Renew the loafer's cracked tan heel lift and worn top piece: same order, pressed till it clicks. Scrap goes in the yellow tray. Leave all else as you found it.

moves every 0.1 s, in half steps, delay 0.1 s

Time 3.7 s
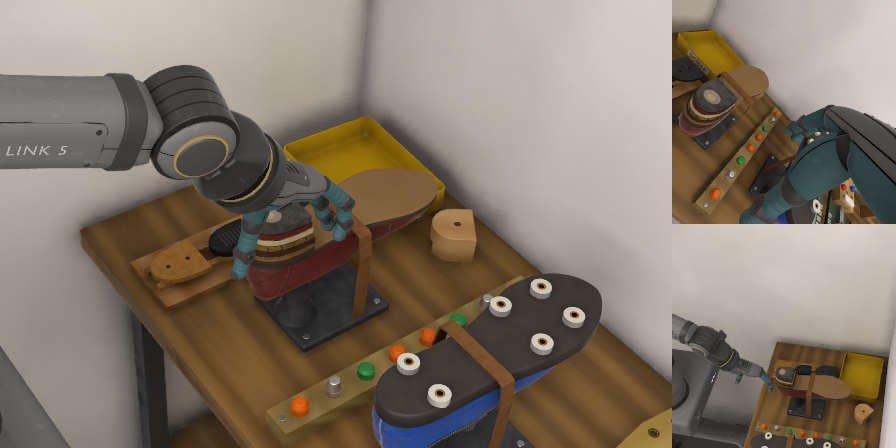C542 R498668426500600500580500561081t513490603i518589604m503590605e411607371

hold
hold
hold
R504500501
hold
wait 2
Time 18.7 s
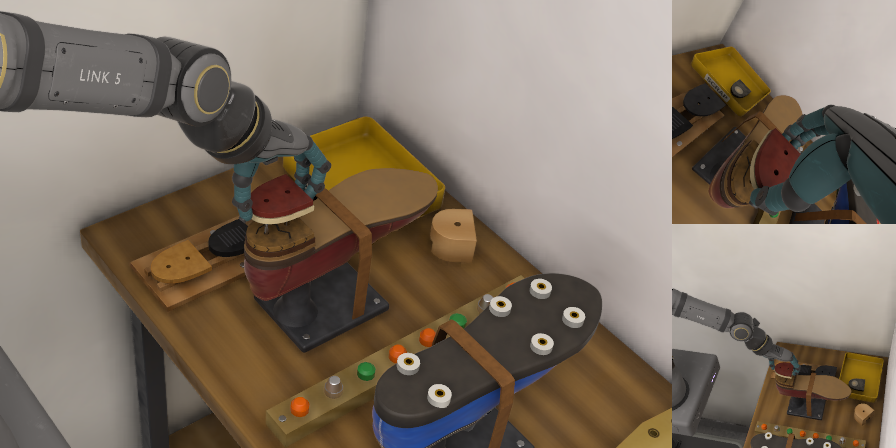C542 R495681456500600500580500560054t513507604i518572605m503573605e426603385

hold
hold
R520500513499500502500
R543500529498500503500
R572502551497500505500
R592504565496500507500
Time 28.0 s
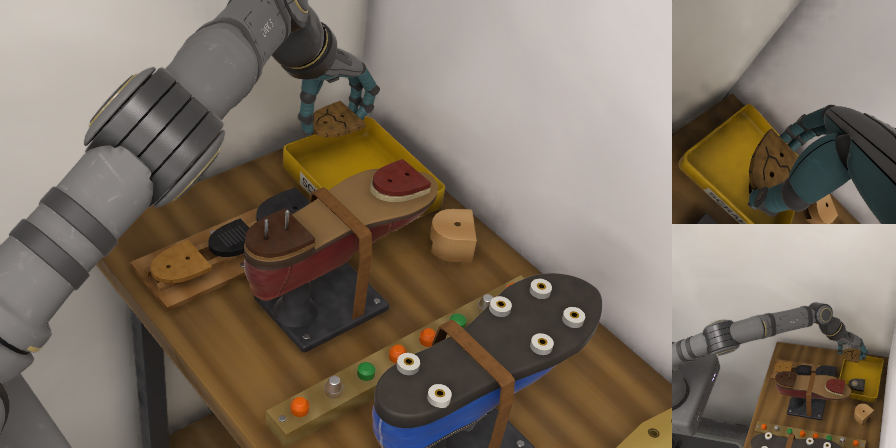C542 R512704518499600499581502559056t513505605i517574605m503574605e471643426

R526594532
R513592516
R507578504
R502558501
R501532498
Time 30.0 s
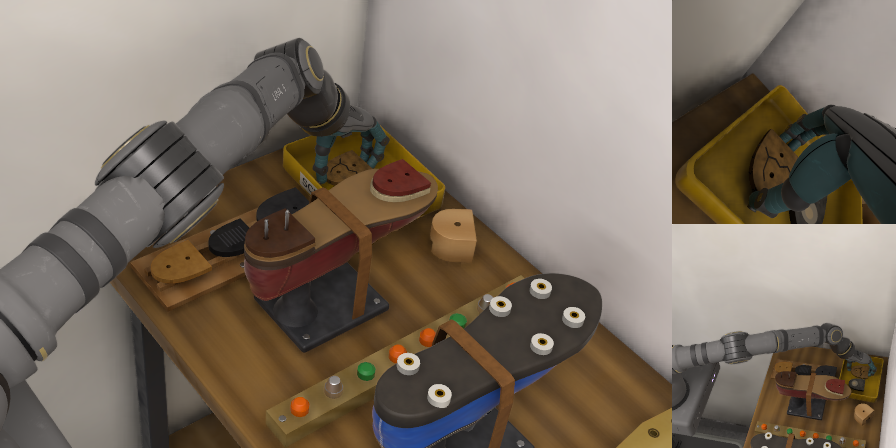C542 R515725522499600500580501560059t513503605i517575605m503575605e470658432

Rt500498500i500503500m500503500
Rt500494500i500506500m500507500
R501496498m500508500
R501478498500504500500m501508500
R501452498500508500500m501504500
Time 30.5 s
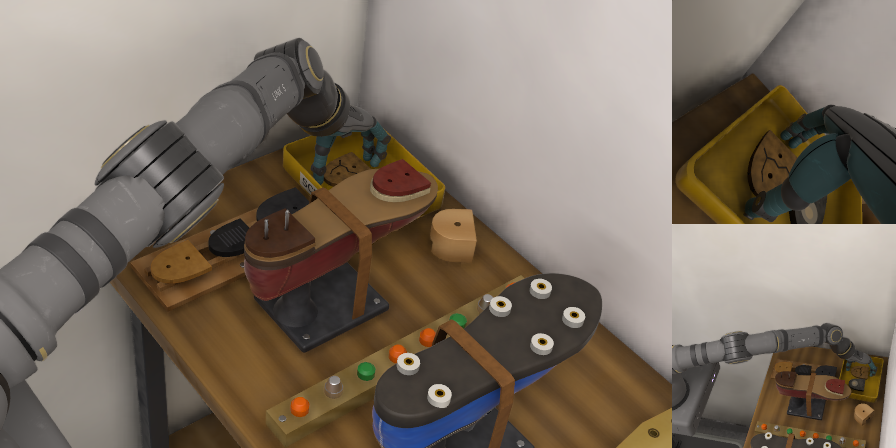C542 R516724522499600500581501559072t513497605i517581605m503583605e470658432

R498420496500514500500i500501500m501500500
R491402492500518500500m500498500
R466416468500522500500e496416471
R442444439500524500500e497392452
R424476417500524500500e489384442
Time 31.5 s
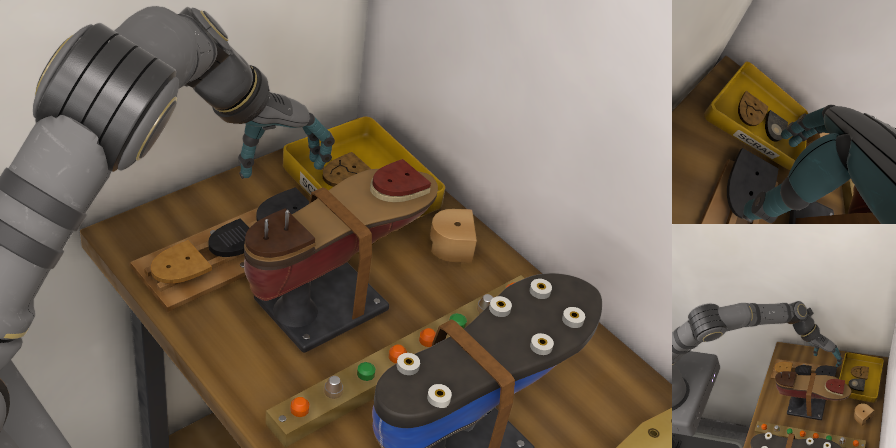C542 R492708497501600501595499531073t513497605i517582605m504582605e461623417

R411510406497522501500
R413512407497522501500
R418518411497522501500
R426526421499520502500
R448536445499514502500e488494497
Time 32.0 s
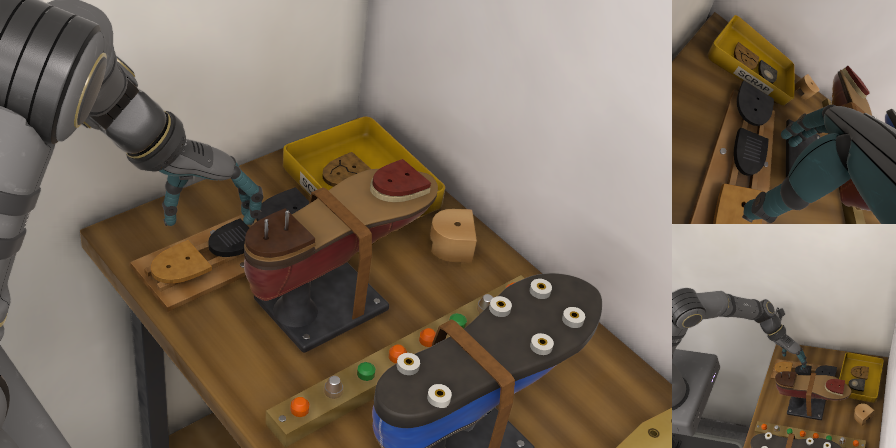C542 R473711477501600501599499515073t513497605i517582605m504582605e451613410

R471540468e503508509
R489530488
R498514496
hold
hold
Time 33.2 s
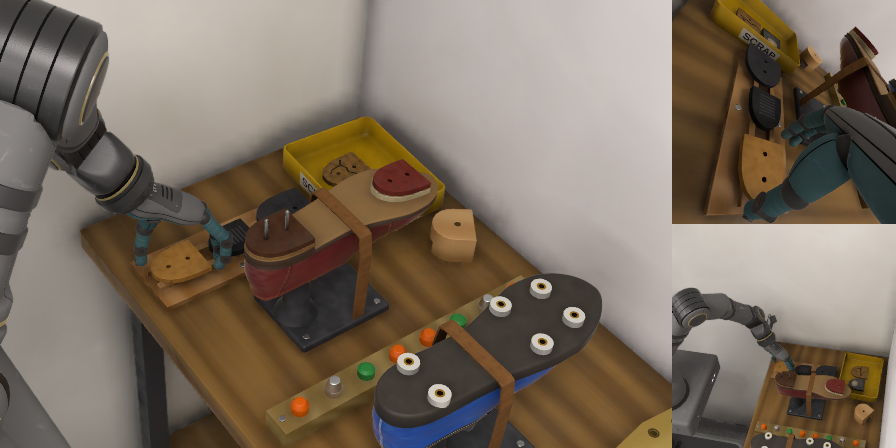C542 R468721474501600500600499509073t513497605i517582605m504582605e453617415

hold
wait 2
Rt500503500i500497500m500498500
Rt500505500i500495500m500495500
hold
Rt500505500i500495500m500495500
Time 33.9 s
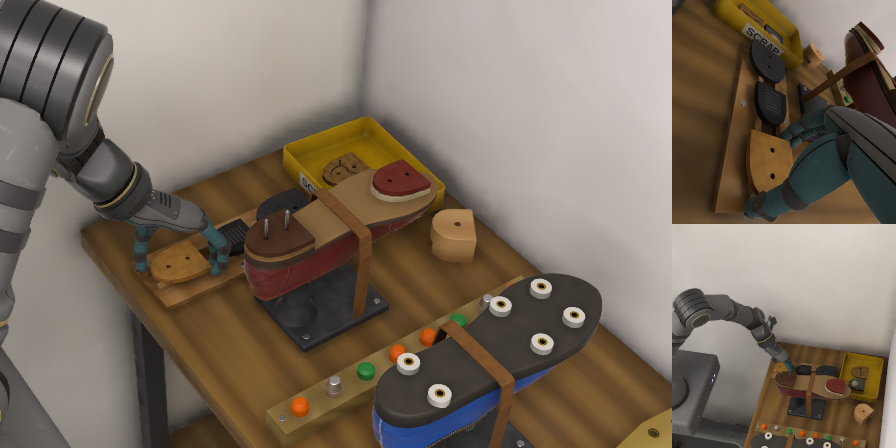C542 R468722474501600500600499509066t513500604i517578605m504579605e453618416

Rt500505500i500495500m500495500
Rt500505500i501500500m500495500
Rt500501500m500495500
Rt500504500i500497500m500500499
Rt500509500i500493500m500499499
Rt500513500i500491500m500498499
R502496501m500497500
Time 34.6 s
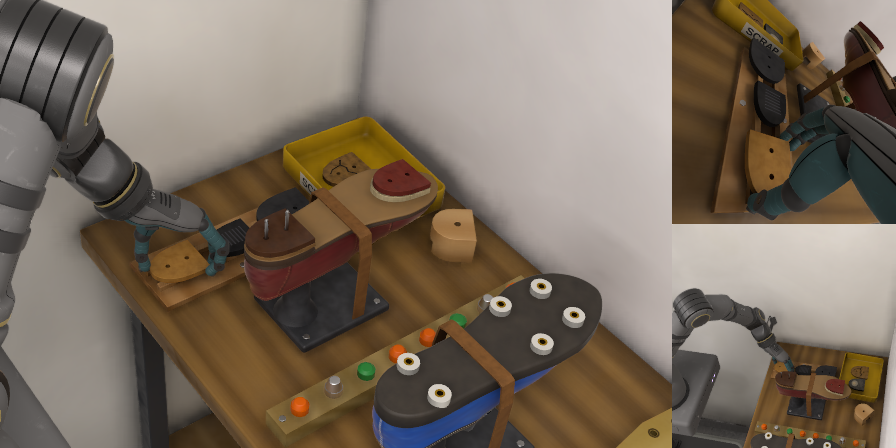C542 R468722474501600500600499509061t513503604i517577605m503575605e453618416

R502476501t500512500i500490500m500495500
R503450499
R507416497
R511392495t501512500
R516374494
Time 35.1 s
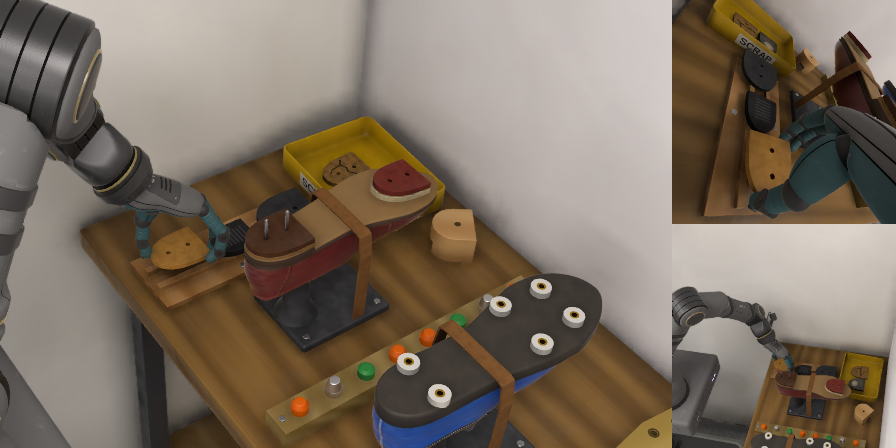C542 R469713474501600500600499509059t513504604i518575605m503574605e449612409

R520370492
R529370486
R540378476
R559394460
R576414445500498500500
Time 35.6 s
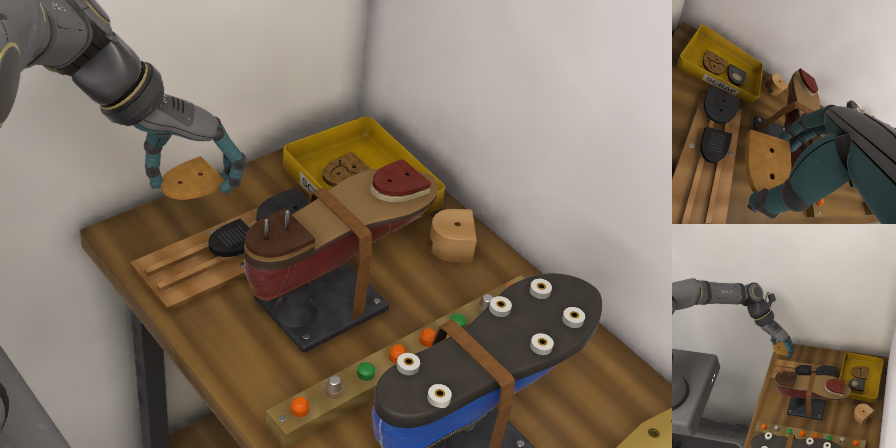C542 R475685471500600500600500509059t513504604i518575605m503574605e438605393

R589442433
R592464429
R579480440
R559488456
R534494475
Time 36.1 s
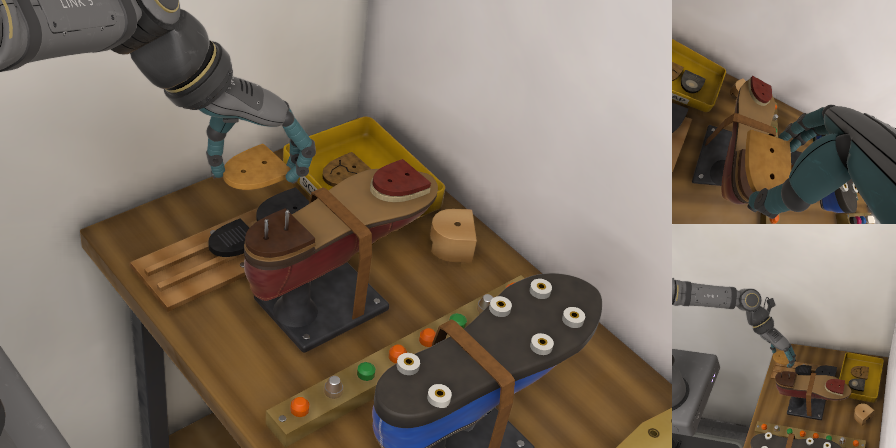C542 R492674457500600501599500510059t513504604i518575605m503574605e431603385

hold
hold
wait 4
R502500501
hold
hold
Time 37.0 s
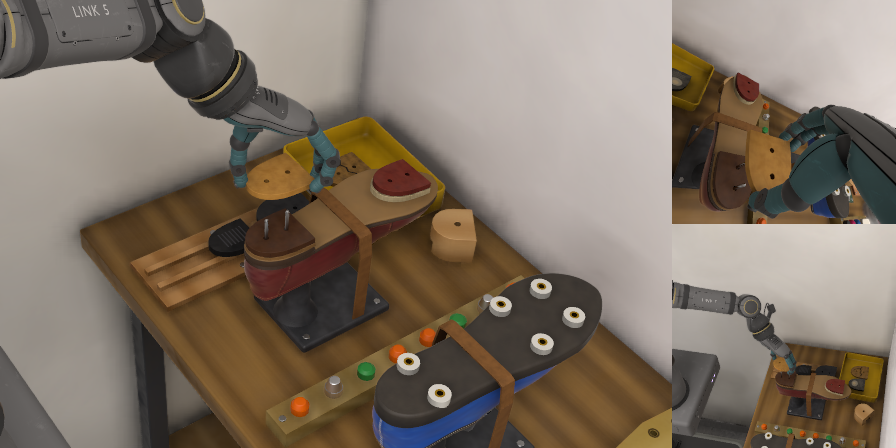C542 R495673455501600500600499510059t513504604i518575605m503574605e431603385

R503522499
R503544499
R503558499502502501500
R503552499
R503534499
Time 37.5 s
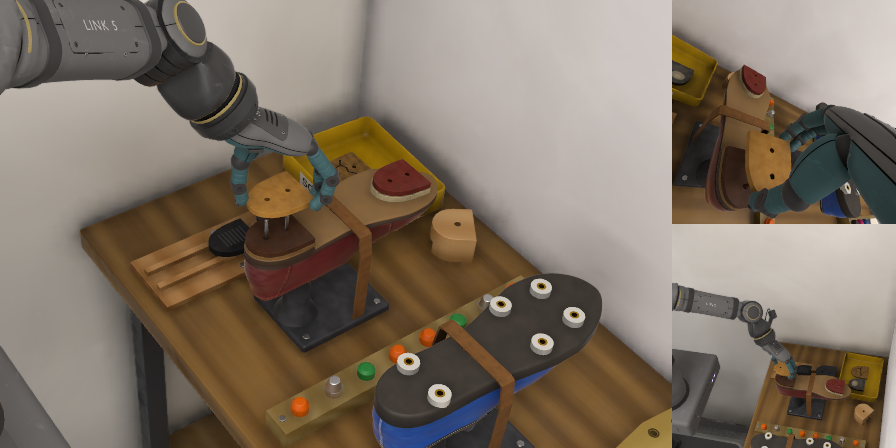C542 R496682455500600501600500509059t513504604i518575605m503574605e434603387

hold
hold
R501500498
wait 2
R503502499
R503504499
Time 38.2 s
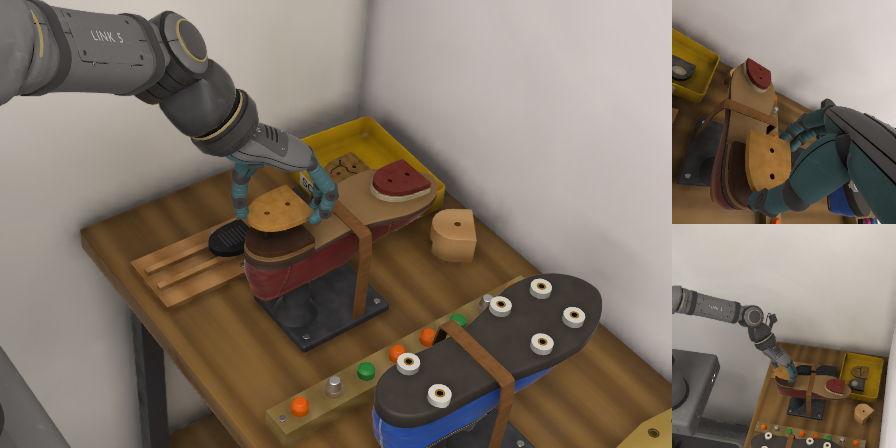C542 R496684455500600501600500509059t513504604i518575605m503574605e435604388

R503506499t501512500i498491500m501497500
R500508500
R500508500
R500510500
R503510499
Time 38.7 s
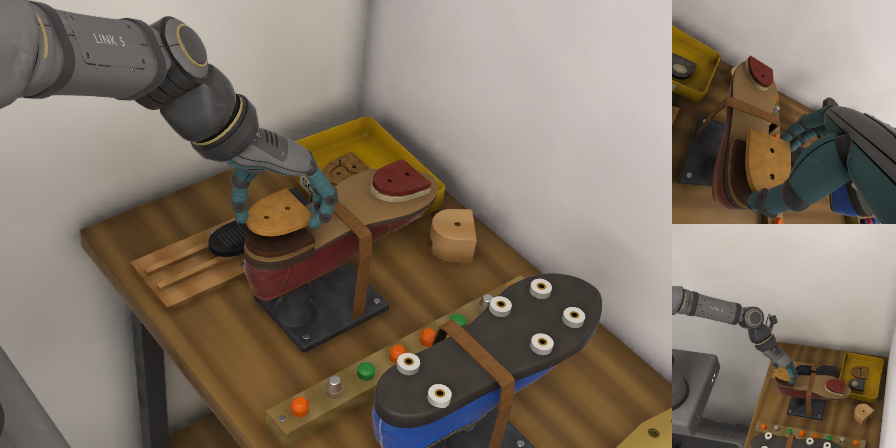C542 R496686455500600501600500509059t513504604i517575605m503574605e436604388

R501512498
R501512498
R501512498
R503512499
R503512499
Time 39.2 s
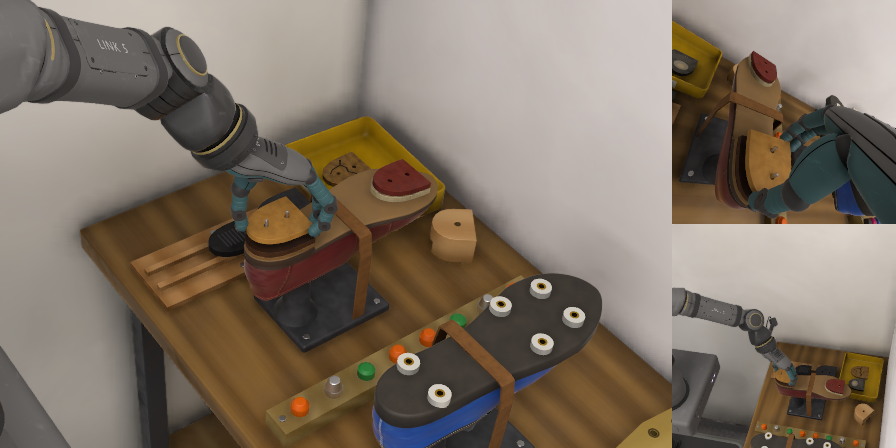C542 R496688455500600501600500509059t513504604i517575605m503574605e437604389

R502512501
R500512500
hold
R501504498
hold
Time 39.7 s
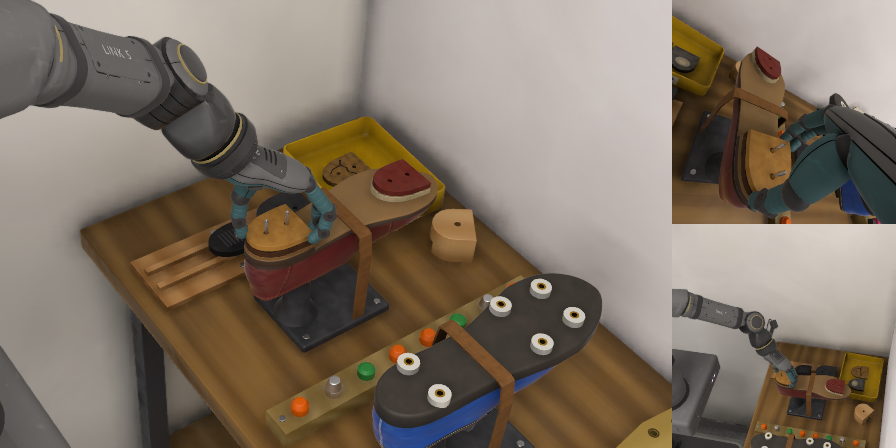C542 R496691455500600501600500509059t513504604i517575605m503574605e438604389

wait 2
R503502499t500509500i499493500m501497500
Rt500503500i500498500m500499500
Rt500499500i500501500m500501500
Rt500499500i500502500m500502500
Rt500498500i500502500m500503500
Rt500498500i500502500m500503500
Rt500496500i500504500m500505500
R500498500t500497500i500503500
R500480500500494500500m500502500
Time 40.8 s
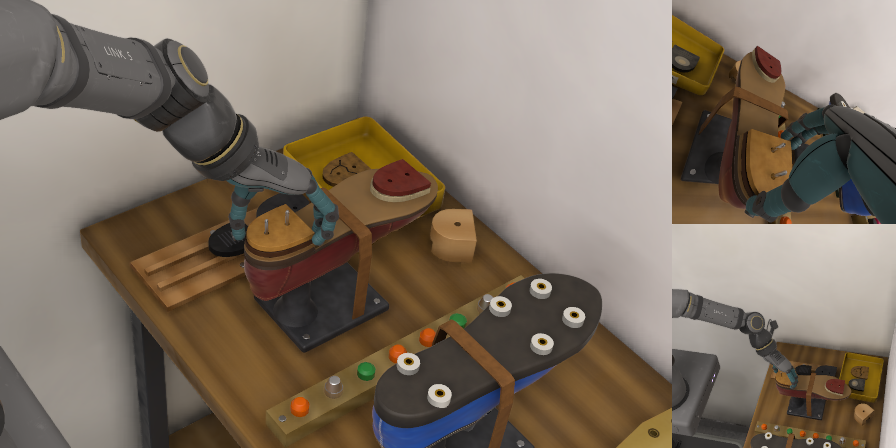C542 R496691455500600501600500509070t513498604i517581605m503580605e438604390

R503458502499486502500
R515438510498476503500i501500500
R530436523499468504500
R557458544499464504500
R579488561499462504500
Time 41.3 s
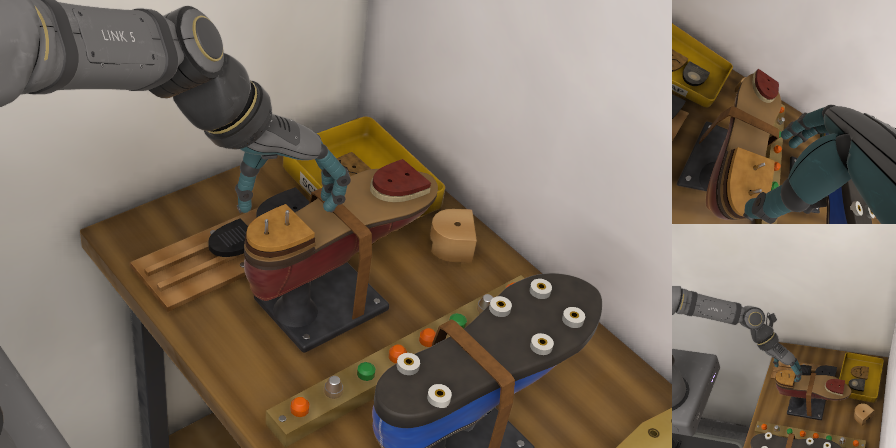C542 R500680459498600500596502527070t513498604i518581605m503580605e437604388

R593512573497462505500
R596522575497462505500e615538544
R594528571498464503500e616550540
R589530565501466503500
R572528551501472503500
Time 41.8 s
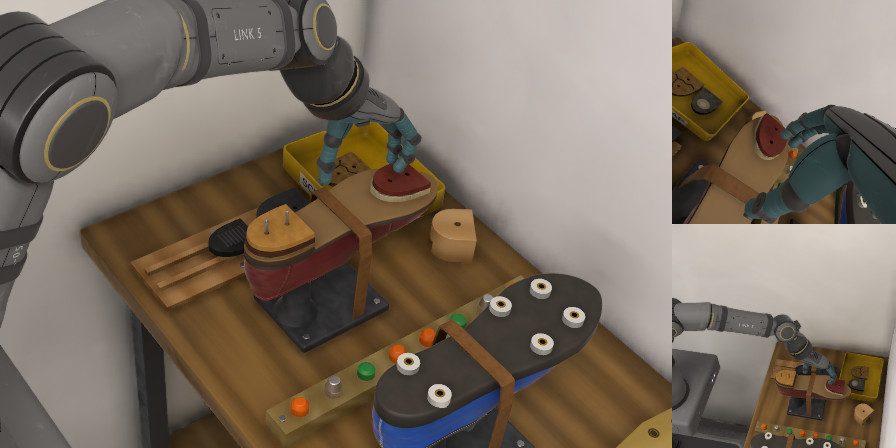C542 R520684474494600496585507553070t513498604i518581605m503580605e460612397

R552522538499480502500
R528512519500488500500
R512504508
hold
hold
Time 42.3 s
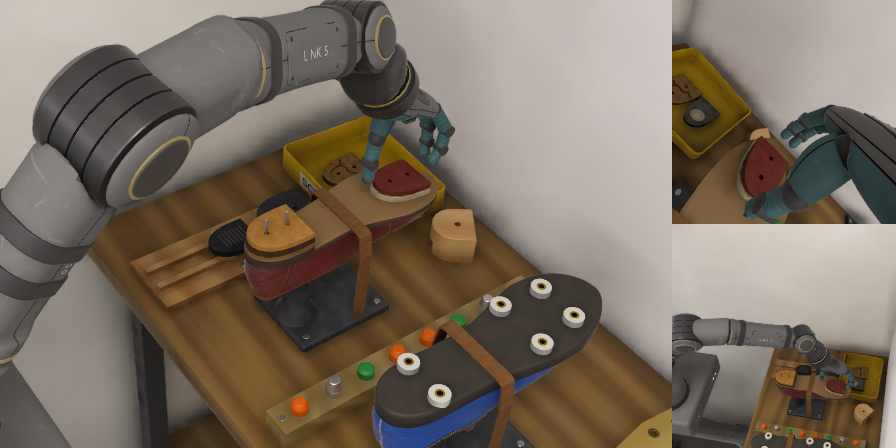C542 R527687479494600496579507560070t513498604i518581605m503580605e468618400

hold
R501514498
R499526497
R498536499
R498532499
R498522499502498501500
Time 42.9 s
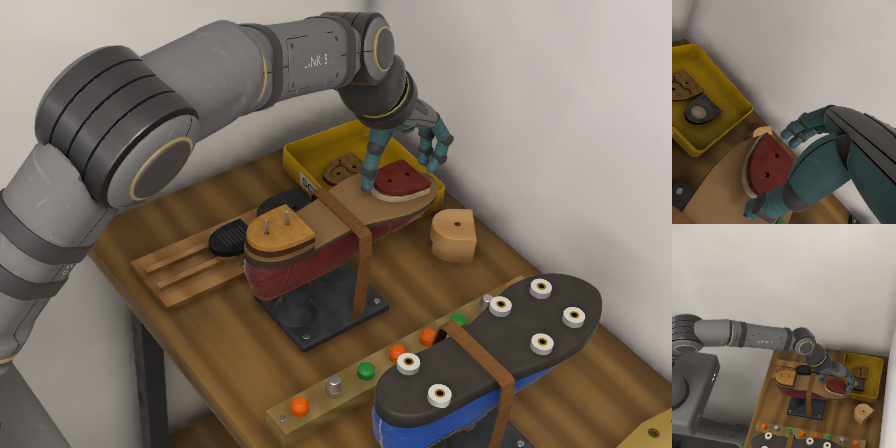C542 R527692479494600496579507560070t513498604i518581605m503580605e469619401

hold
hold
hold
Rt500506500i500493500m500495500
hold
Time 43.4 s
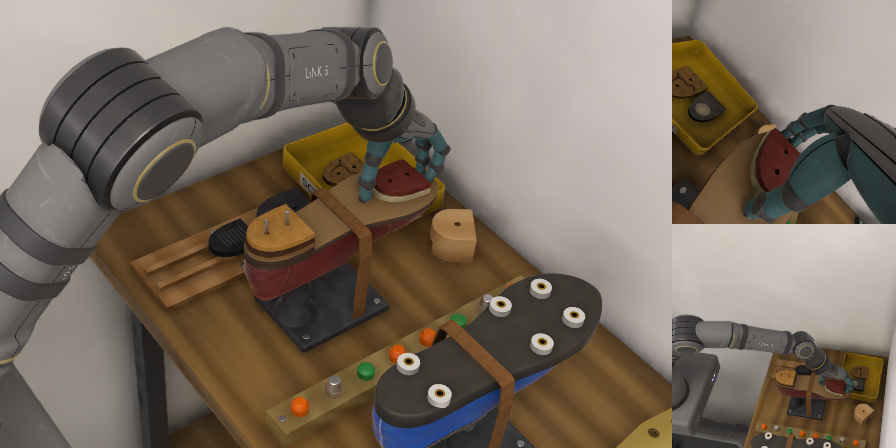C542 R526693479494600496579507561069t513499604i518580605m503580605e469619401

Rt500506500i500493500m500495500
Rt500506500i500493500m500495500
Rt500506500i500494500m500495500
Rt500503500i500498500m500495500
Rt500501500m500495500
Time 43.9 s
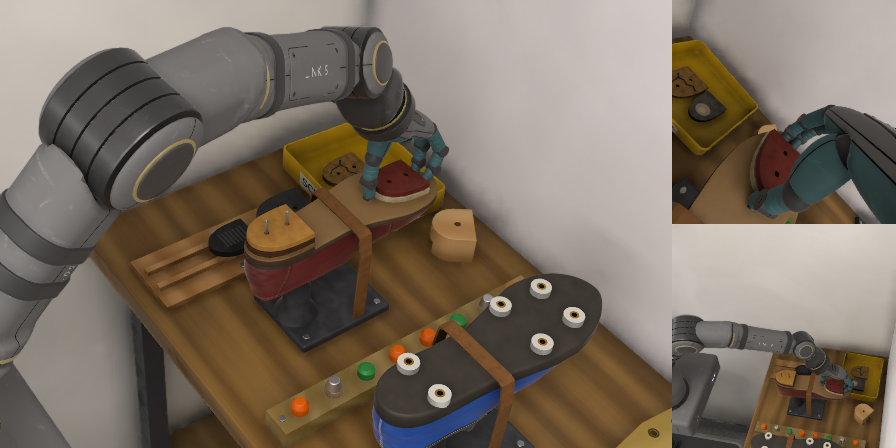C542 R526693479494600496579507561057t513504604i518572605m503574605e469619401

Rm500495500
Rm500495500
hold
Rt500502500m500500501
Rt500510500i499494500m500498500
Rt501519500i499489500m500495500
Rt501524498i499485499m500492499
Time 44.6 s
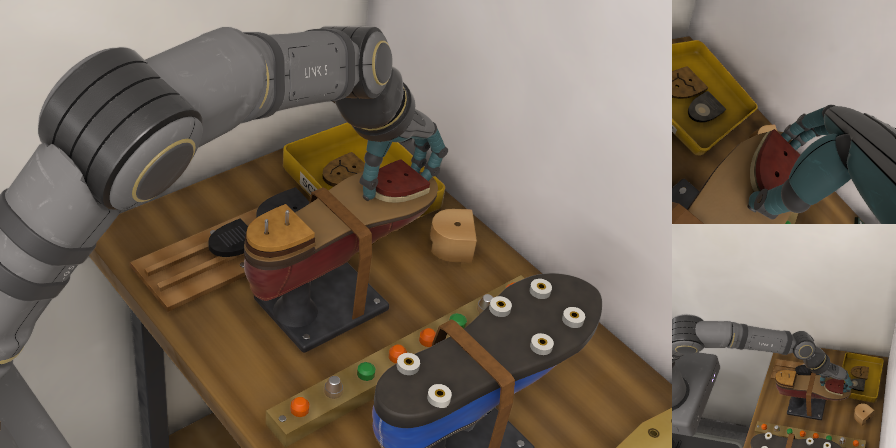C542 R526693479494600496579507561055t513505604i518571605m503573605e469619401

R499492497
R499476497501502498500i500485499
R488454489502502497500
R466438475503502495500
R443438459504500493500
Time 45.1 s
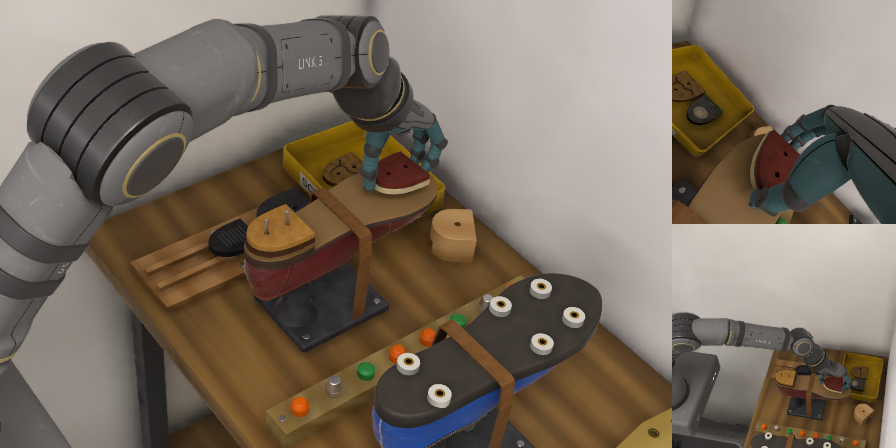C542 R524687477496600497580505560054t513505604i518571605m503572605e465615398

R426450445506502492500
R418468439504502493500
R416482438504502493500
R428492446
R446498458502500497500
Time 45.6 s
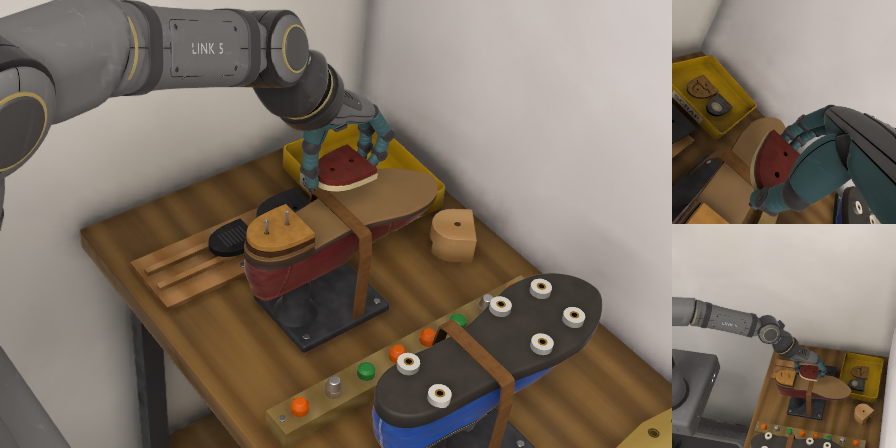C542 R507680465502600502580498560054t513505605i518571606m503572605e443605389

R467500473501500498500
R485500487
hold
hold
hold
R491500492500502500500
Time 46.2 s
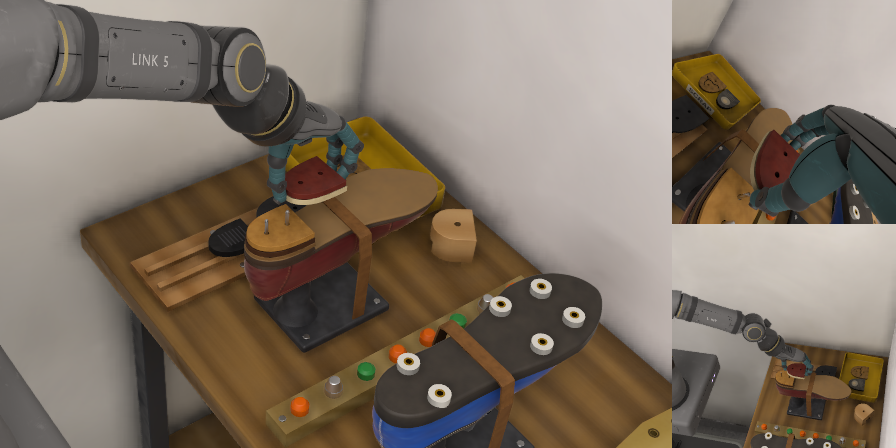C542 R503680462503600502580497560054t513505604i518571606m503572605e436604387

R478504483500504500500
R465506474502508501500
R463512470502510501500
R471518475
R481522485
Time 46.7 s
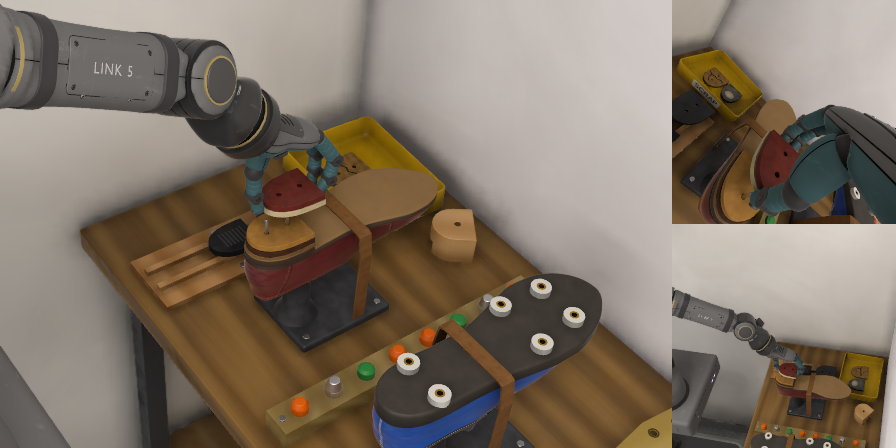C542 R496682457503600503583496555054t513505604i518571606m503572605e428603385

R493516496
hold
hold
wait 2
R501502498500498500500
R501504498
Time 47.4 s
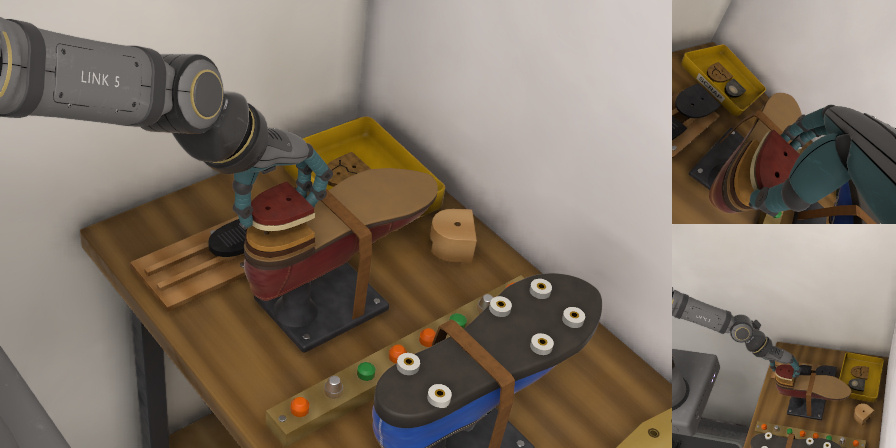C542 R495684456502600503583497555054t513505605i518571606m503572605e427603385

R503506499
R503506499
R503506499
R501508498
R502510501
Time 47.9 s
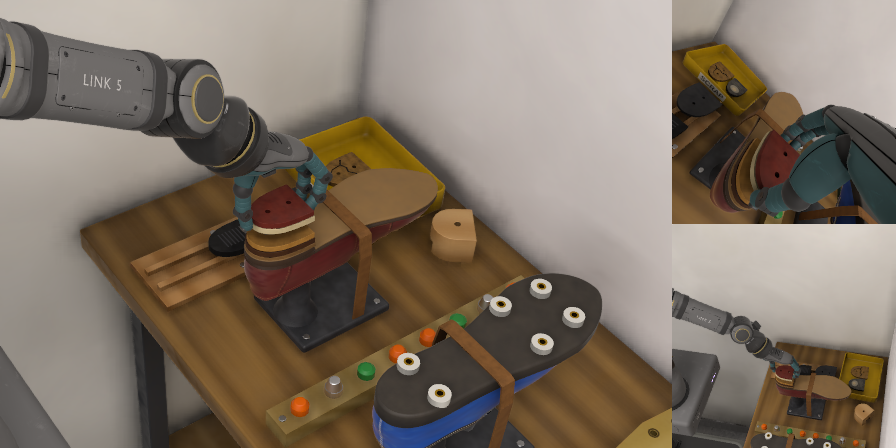C542 R495685456502600503583496556054t513505605i518571606m503572605e428603385

R502512501
R503510499
R501510498
R501512498
R502512501
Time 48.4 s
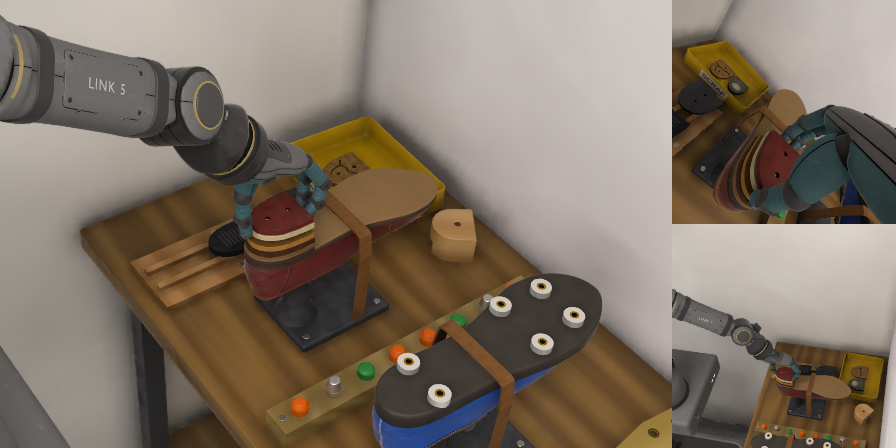C542 R495688456503600503583496556054t513505605i518571606m503572605e430603386

hold
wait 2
R501502498t501517499i500489499m500495500
Rt500506500i500496500m500498500
Rt500499500i500501500m500501500
Rt500499500i500501500m500501500
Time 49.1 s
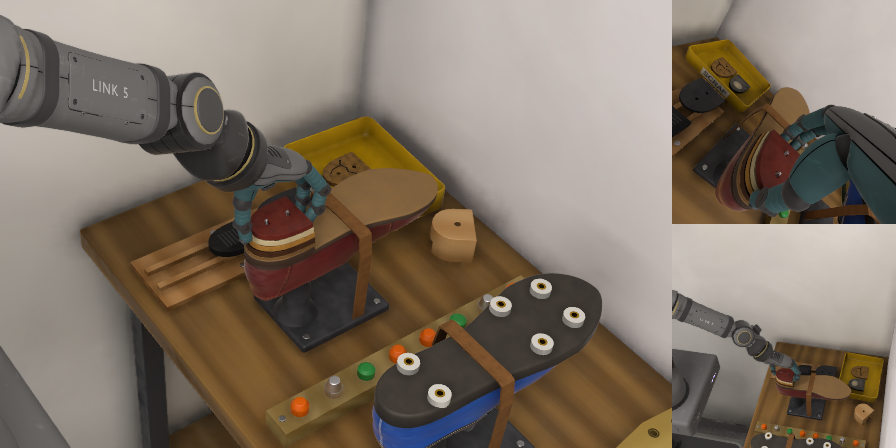C542 R495689456503600503583496556056t512504604i518572606m503573605e430603386

R503502499t500498500i500502500m500502500
Rt500498500i500502500m500503500
Rt500496500i500506500m500505500
R502496501i500505500
R502478501501504498500t500498500
R498460506500510500500t500501500
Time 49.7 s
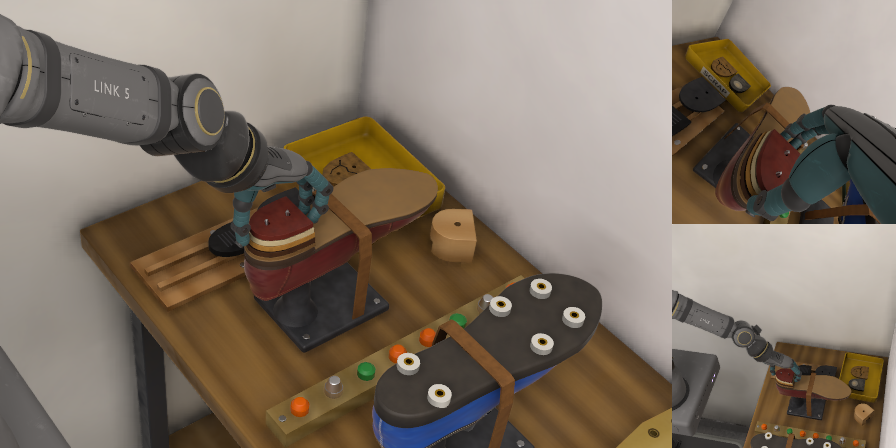C542 R495689456502600503583496556066t512500604i518578606m503578605e430603386

R483454532499518502500t500501500
R469464564498526503500
R457484592499530502500m501500500
R453504606499532502500
R456534603502532501500e647536561
